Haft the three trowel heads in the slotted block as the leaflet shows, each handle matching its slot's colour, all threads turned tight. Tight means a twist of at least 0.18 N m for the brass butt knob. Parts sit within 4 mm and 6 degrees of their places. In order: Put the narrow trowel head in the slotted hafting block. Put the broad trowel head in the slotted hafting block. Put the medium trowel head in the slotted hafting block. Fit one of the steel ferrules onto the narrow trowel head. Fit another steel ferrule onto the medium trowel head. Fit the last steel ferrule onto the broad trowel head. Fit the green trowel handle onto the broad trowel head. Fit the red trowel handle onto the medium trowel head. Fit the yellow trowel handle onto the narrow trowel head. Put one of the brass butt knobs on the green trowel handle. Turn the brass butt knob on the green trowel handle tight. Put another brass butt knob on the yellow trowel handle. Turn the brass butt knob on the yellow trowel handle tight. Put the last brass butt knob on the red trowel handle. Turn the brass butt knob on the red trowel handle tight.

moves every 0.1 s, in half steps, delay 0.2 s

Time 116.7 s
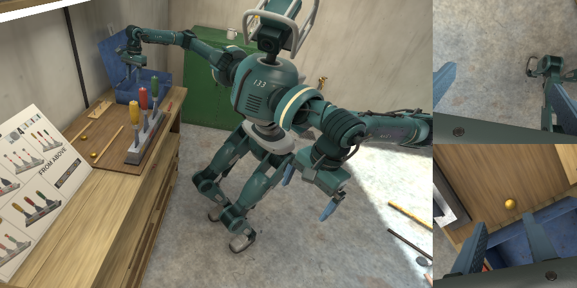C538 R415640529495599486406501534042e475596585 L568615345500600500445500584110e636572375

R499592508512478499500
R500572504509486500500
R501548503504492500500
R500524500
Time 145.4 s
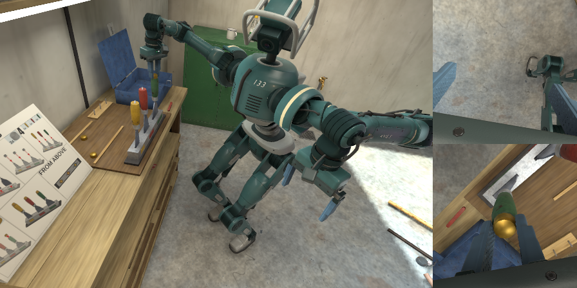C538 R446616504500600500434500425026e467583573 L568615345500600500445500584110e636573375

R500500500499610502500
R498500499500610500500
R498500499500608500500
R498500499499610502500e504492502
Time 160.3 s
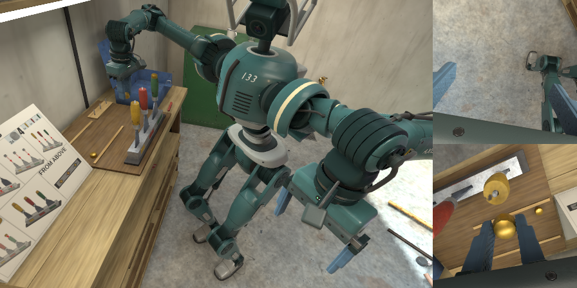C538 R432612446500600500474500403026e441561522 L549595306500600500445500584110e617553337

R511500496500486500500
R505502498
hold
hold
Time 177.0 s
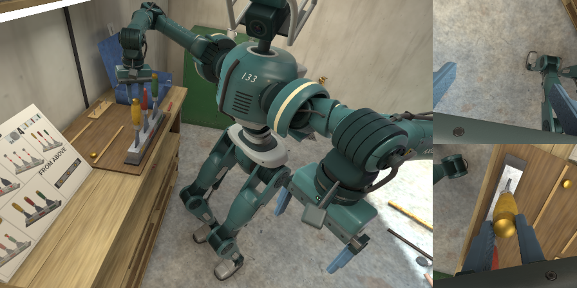C538 R441616445499600500407500464026e441558520 L549595306500600500445500584110e617553337

R502502501498614499500
R502502501501614498500
R500502500501614498500e503488499
R501502498498616499500
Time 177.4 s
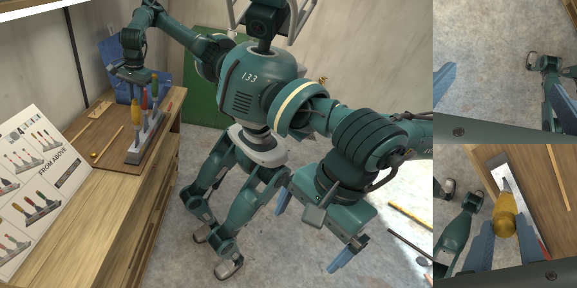C538 R441616444499600499410500544026e442556520 L549595306500600500445500584110e617553337

R501502498500616500500
R500502500500616500500e504486500
R500502500500614500500
R500502500500616500500
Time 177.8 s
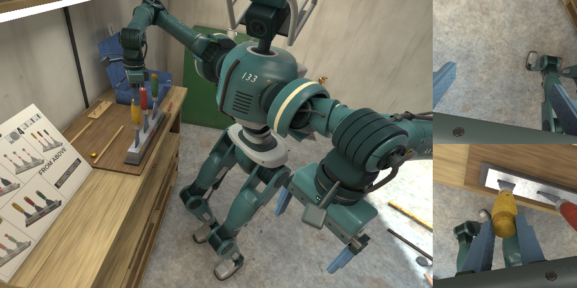C538 R441616444500600500482500598026e443553519 L549595306500600500445500584110e617553337

R500500500500614500500e506484496
R500500500500614500500
R502500501500610500500
R502500501500594500500e506484496
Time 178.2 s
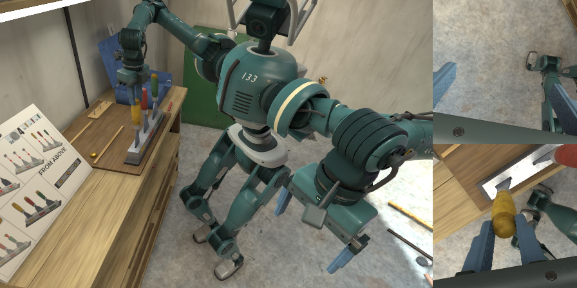C538 R441617444500600500552500585026e443551519 L549595306500600500445500584110e617553337

R502500501500570500500
R502500501503538499500
hold
hold
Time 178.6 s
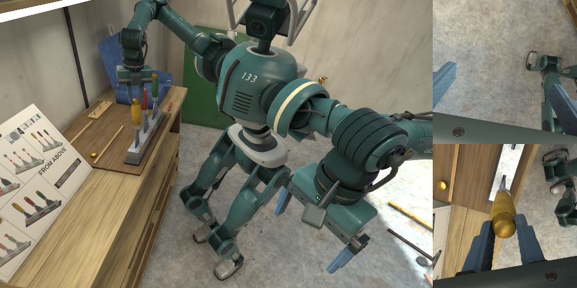C538 R441617444499600499595501531026e445548519 L549595306500600500445500584110e617553337

hold
R500500500499478497510
R500500500501450498500
R500500500501420498500
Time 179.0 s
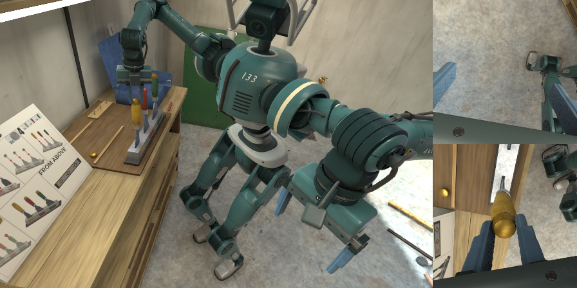C538 R441617444499600500595501531026e445548519 L549595306500600500445500584110e617553337

R500500500500400500500
R500500500500390500500e496512505
R500500500500388500500
R500500500500384500500
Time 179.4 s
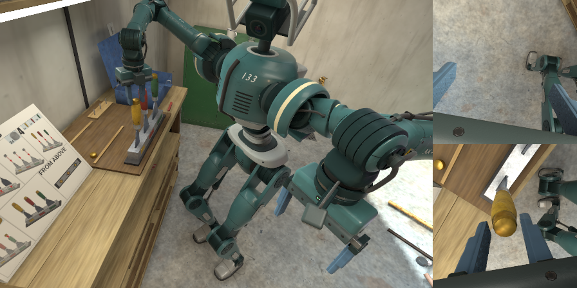C538 R442617444500600500561500579036e443551519 L549595306500600500445500584110e617553337

R500500500500386500500e497512503
R500500500500386500500
R500500500502386501500
R497500501502386501500
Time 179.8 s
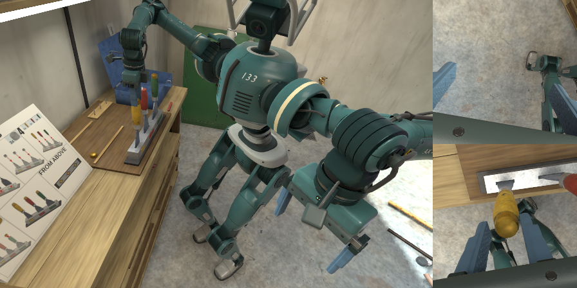C538 R442617444500600500484500599036e442554520 L549595306500600500445500584110e617553337

R498500499500388500500e497508501
R500500500501386498500
R502500501501386498500
R500500500500386500500e497510501
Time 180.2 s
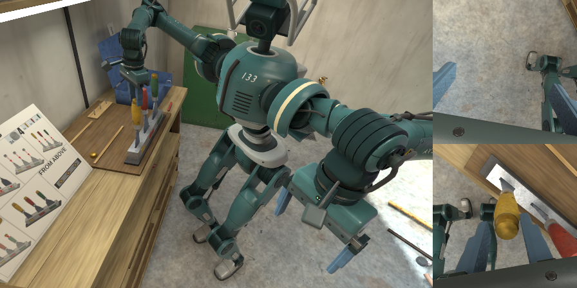C538 R441617444500600500417500555036e441556520 L549595306500600500445500584110e617552337

R500500500500388500500
R500500500500386500500
R500500500500386500500e498508504
R498500499500386500500
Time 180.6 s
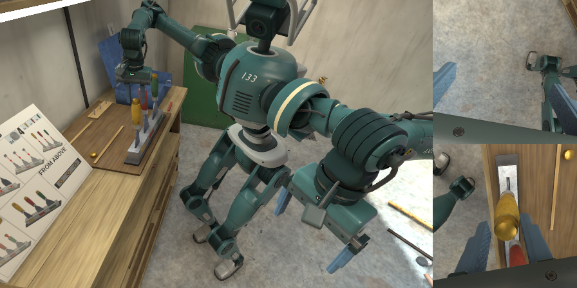C538 R442616444500600500403500477036e441559520 L549595306500600500445500584110e617552337

R500500500502386501500
R500500500503386499500
R500500500501386498500e498506499
R500500500501386498500
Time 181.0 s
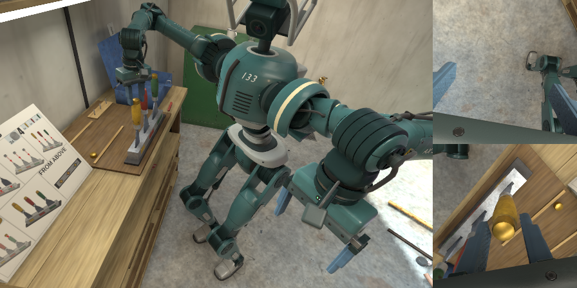C538 R442617444500600500451500413036e440561520 L549595306500600500445500584110e617553337

R500500500500386500500
R500500500500386500500e498506499
R499502502500386500500
R499500502502386501500
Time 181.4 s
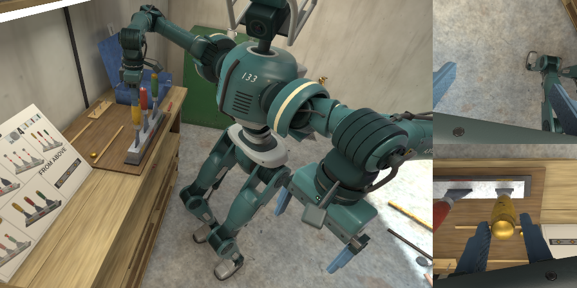C538 R442616444500600500520500402036e440562520 L549595306500600500445500584110e617553337

R500500500502388501500
R501500498500408500500e499502497
R500500500500434500500
R500500500500464500500
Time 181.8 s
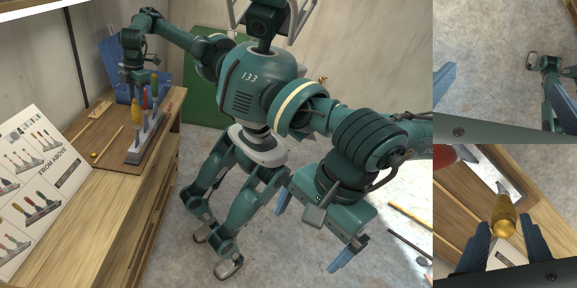C538 R442617444500600500585500448036e439564520 L549595306500600500445500584110e617552337

R500500500
hold
hold
R500500500500522500464
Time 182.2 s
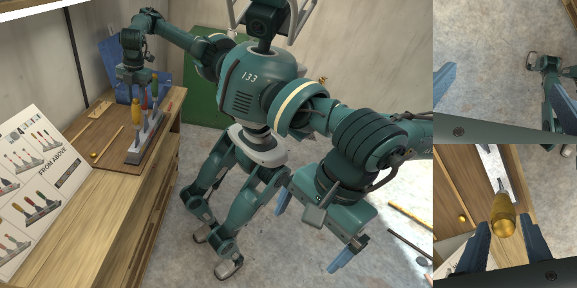C538 R442617444500600500597500476036e439564520 L549595306500600500445500584110e617552337

R500500500500550500500
R498500499500580500500
R497500501500602500500e503490499
R500500500500612500500
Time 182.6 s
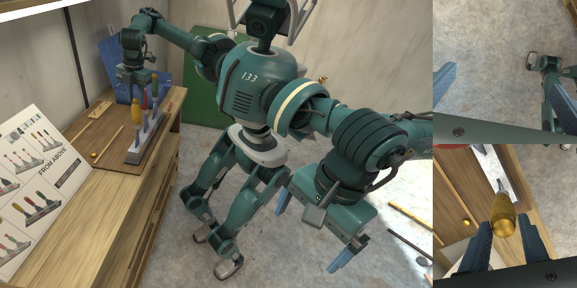C538 R441617444500600500592500461028e439564520 L549595306500600500445500584110e617552337

R500500500500614500500
R500500500498616499500e504490502
R500500500497616501500
R500500500499614502500
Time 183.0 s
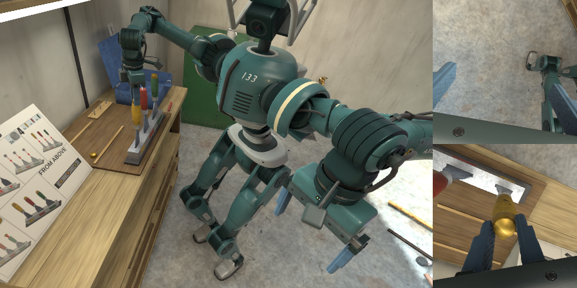C538 R441617444500600500529500404026e440562520 L549595306500600500445500584110e617552337

R497500501500614500500e503490499
R497500501500616500500
R499500502500616500500
R500500500500616500500e503490499
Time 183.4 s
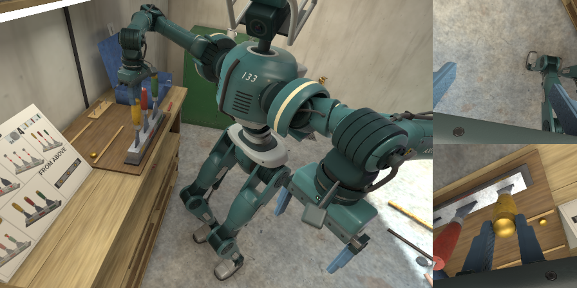C538 R441617445500600500459500409026e440560520 L549595306500600500445500584110e617552337

R498500499500616500500
R498500499501614498500
R499500502500614500500e504490502
R499500502500616500500
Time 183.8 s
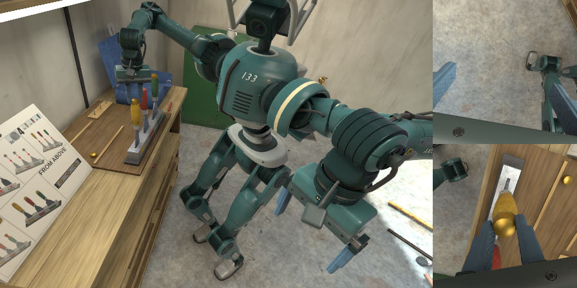C538 R440617444500600500402500479026e441558520 L549595306500600500445500584110e617552337

R499500502500614500500e504486500
R498500499498616499500
R498500499498616499500
R500500500500616500500e504488500
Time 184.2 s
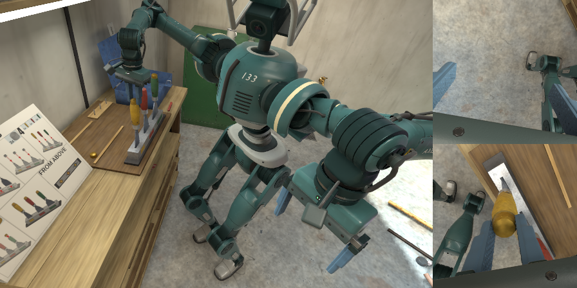C538 R440617445500600500418500557026e442556520 L549595306500600500445500584110e617552337

R500500500500616500500
R500500500500616500500
R497500501500612500500e504486500
R497500501500594500500
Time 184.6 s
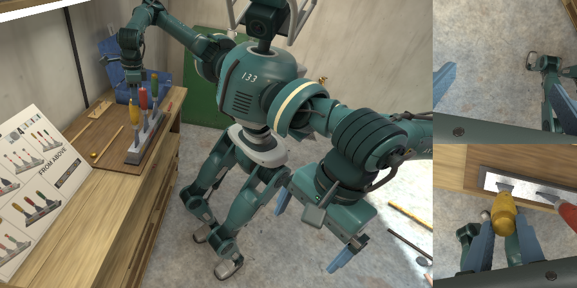C538 R440617445500600500477500597027e442554520 L549595306500600500445500584110e617553337

R498500499499572502500
R500500500500544500500
R500500500500524500500
R500500500500510500500
